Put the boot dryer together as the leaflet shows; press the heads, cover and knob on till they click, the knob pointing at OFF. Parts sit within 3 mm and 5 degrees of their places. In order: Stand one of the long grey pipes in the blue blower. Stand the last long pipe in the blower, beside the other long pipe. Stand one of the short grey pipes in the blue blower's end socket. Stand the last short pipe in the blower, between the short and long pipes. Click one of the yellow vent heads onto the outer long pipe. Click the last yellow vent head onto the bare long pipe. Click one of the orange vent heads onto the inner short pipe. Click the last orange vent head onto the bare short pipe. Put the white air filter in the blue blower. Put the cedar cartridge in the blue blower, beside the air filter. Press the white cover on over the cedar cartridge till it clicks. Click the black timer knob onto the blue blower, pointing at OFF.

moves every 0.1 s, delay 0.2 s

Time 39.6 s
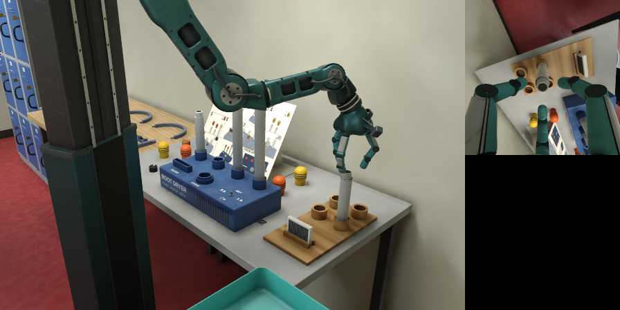C523 R578615503500600500401500513060t500462652i533519652m467519652e497560488

R500511500t500505500i496498500m504498500
R499522501
R499529501t500505500
R500530501t500505500i496498500m504498500
R500525500t500505500
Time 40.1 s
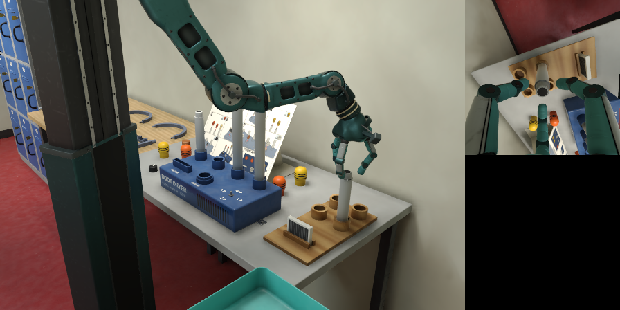C523 R578622504500600500401500513052t500466652i530517652m470517652e497561489

R500517500t500505500i497498500m504498500
R500508500t500505500i496498500m504498500
Rt500505500
Rt500505500i497498500m504498500
Rt500505500i497498500m504498500
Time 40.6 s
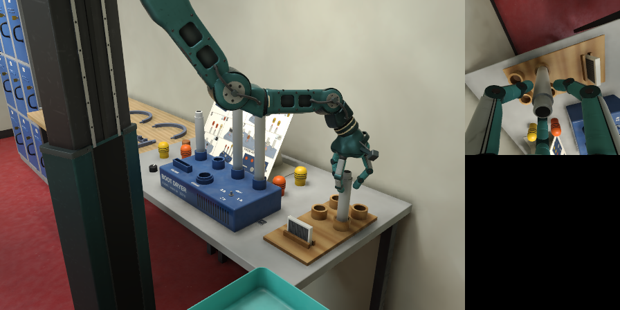C523 R578631504500600500401500513038t500475652i525514652m476514652e498560489

Rt500505500i497498500
Rt500505500i497498500m504498500
Rt500502500i496498500m504498500
Rt500506497i493496497m507496497
Rt500520489i475486485m524486485
Rt500532479i462478470m538478470
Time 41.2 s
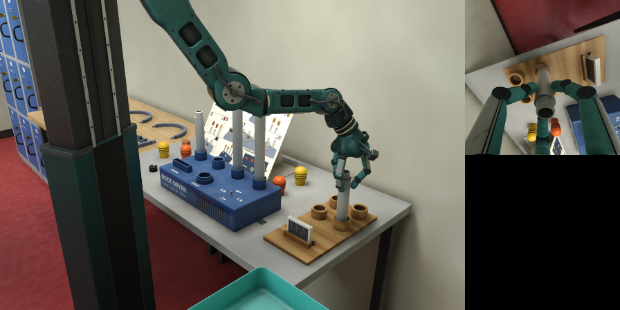C523 R578631504500600500401500513029t500480653i521512653m480512653e498560489

R500498500t500535476i459476464m541476464
R500488500
R500477500t500533477
R497473503500499499500
R493474508500497499500
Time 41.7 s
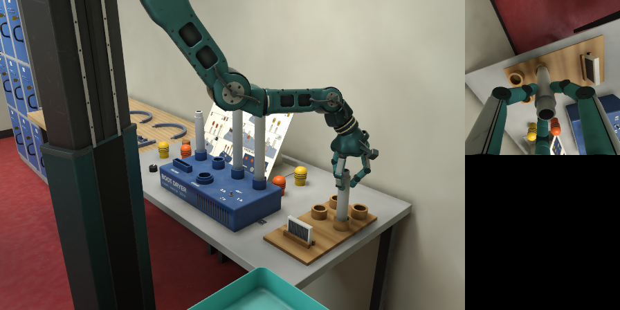C523 R578628504500600500401500513024t500483651i520511651m481511651e497560489

R486481518500494500500
R480487528499491501500
R471491537499488501500
R465491545500486501500
R461491548500484502500
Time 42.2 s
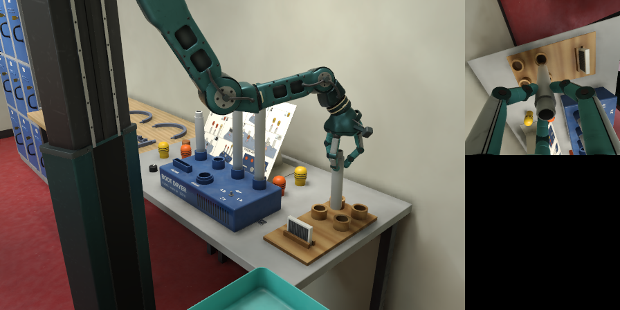C523 R571617513501600499400501503024t500483651i520511651m481511651e489564491

R460491549499483502500
R460491549499483502500
R459491549499483503500
R458491548498482503500
R457491547497481502500
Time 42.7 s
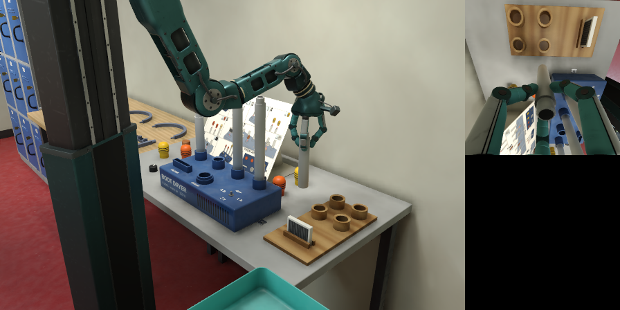C523 R549612539499600497404498473024t500483651i520511651m481511651e480566498

R455492546497480501500
R454491545496480501500
R452491542495480501500
R449491539494481500500
R446493533493482499500
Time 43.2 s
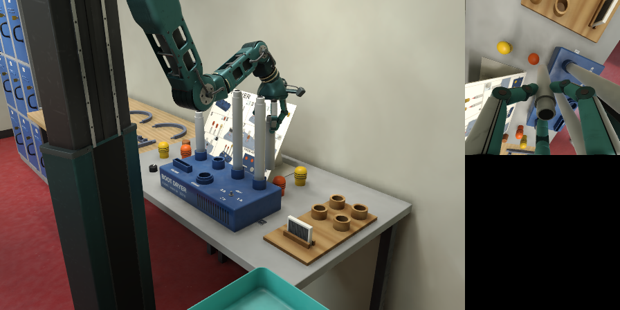C523 R528608561499600491418494443024t500483651i520511651m481511651e475565506

R445493526494483498500
R447495513498488498500
R453496501503494499500
R465499493509501501500
R478500490512505504500
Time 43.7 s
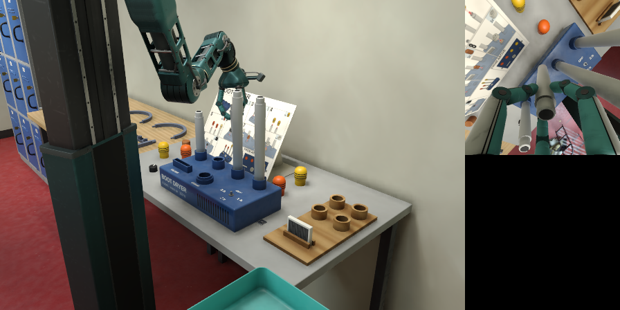C523 R497604577507598482439489421024t500483651i520511651m481511651e463565511

R489500491511507505500
R496500496509507504500
R499501499
R499501500501501501500
hold
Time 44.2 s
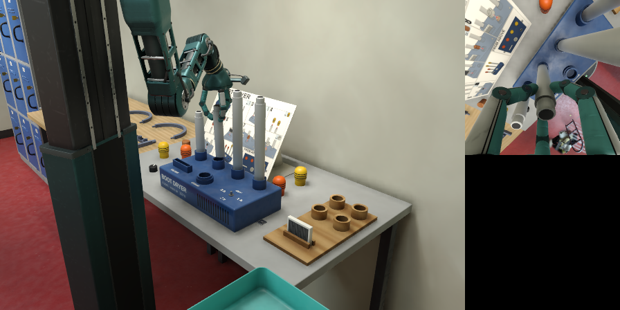C523 R488604574501600500433500426024t500483651i520511651m481511651e460569501

hold
hold
R500501498500500501500t500532478i459477465m541478464
R499502498499500502500
R499503499
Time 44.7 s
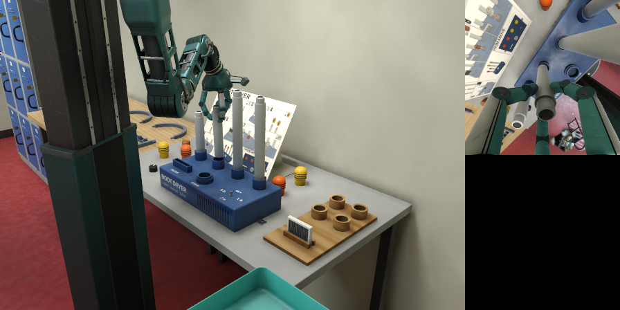C523 R488604574500600500433500426024t500483651i520511651m481511651e460569501

R500503500
R500506499
R500509499
R500511499
R500512500
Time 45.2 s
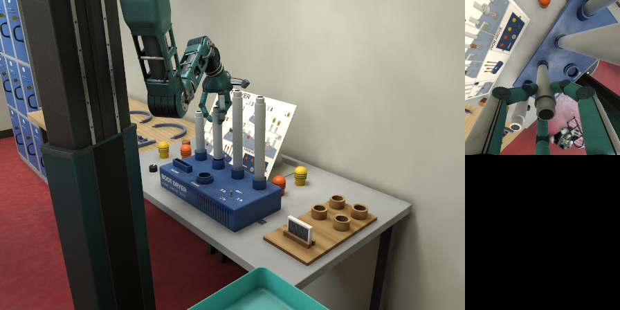C523 R488606573498600499433498426024t500483651i520511651m481511651e460569501

R500515499i459477465m541478465
R499518499t500532479m541478465
R499521499m541478465
R500521499i459477466m541478465
R500521498i459477466m541478465
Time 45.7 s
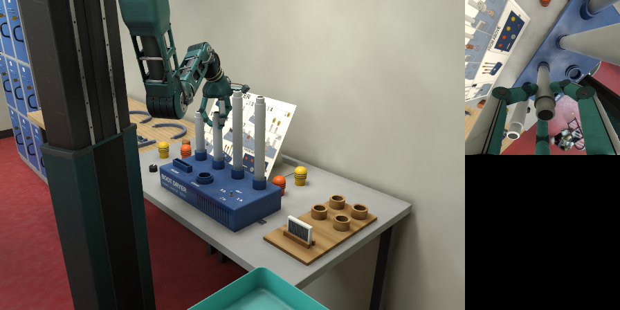C523 R488611574499600500433499426024t500483651i520511650m481511651e460570499

R500520498i459477466m541478465
R499516498i459477466m541478465
R499514498t500533477m540477466
R499510498
R500506499
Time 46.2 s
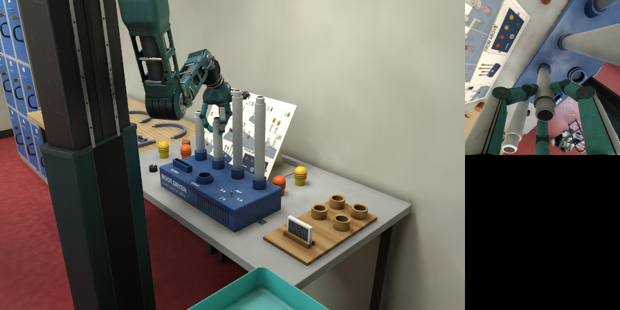C523 R488615574499600500433500426024t500483651i520511650m482511650e460570499

R500503499
R500501499
R499500499
hold
hold
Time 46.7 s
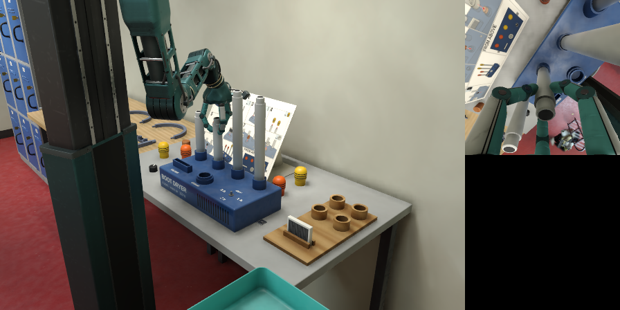C523 R488615574498600499433498426024t500483651i520511651m481511651e460570499

hold
R500500499t500518490i477486486m523487486
R500499499t500501500i499500500m501500500
Rt500499500i501500500m499500500
Rt500499500i501500500
R500500500t500499499i501500499m499500499
Rt500498499i501501499m499501499
Rt500488500i508504500m492504500
R500499500t500482501i513508501m486508501
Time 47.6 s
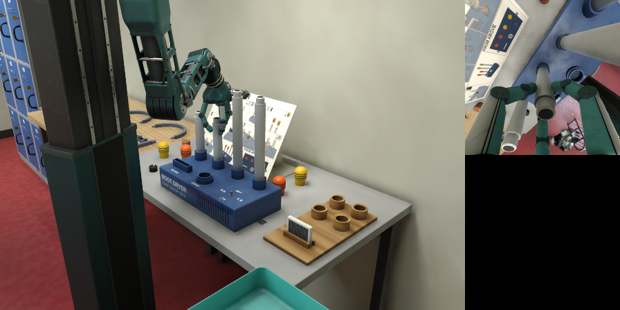C523 R488615573498600499433498426030t500480651i522513651m479512651e460570499

R500491500t500481501i515509501m485509501
R500480500t500488501i510506501m490506501
R500470500i504502501
R500465501
R499467508499500499500t500499500
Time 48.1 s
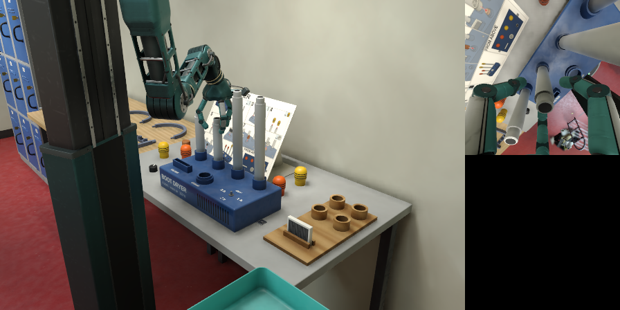C523 R488609573499600499433498426068t500458652i537522652m463521652e460570500

R500472515499498499500
R504475521500495499500
R509476523501492500500
R511480520501491500500
R510485514501493500500
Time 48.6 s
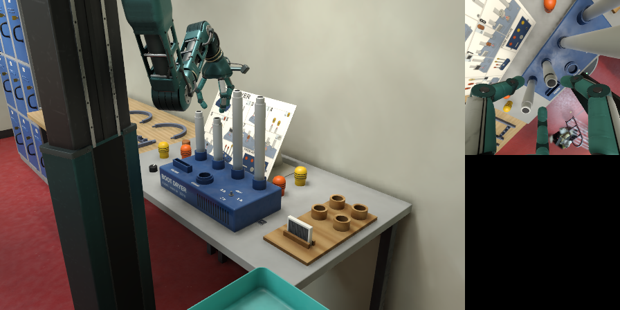C523 R488594579500600499435499424070t500457652i537522653m463522652e462566509

R506492507501496500500
R502497502
hold
hold
hold
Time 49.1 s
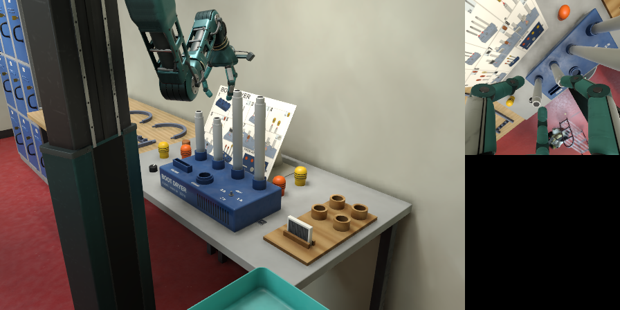C523 R492587585500600500444500417070t500457652i537522653m463522652e466563516

B494500495
B484500486
B472501472
B461502456
B451503446
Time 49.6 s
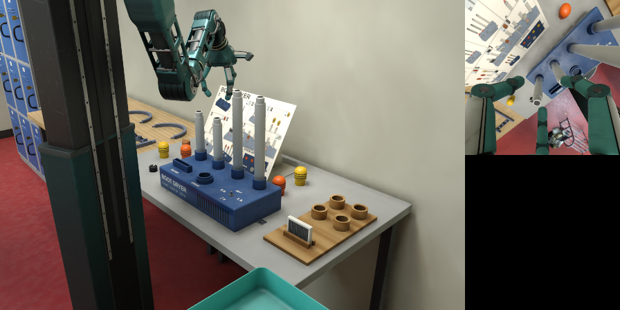C523 R490587586499600500443500418070t500457652i537522653m463522652e461563518

R497500501 B443504440
B437505436
B434506435
R501500501 B434506436
B436506440
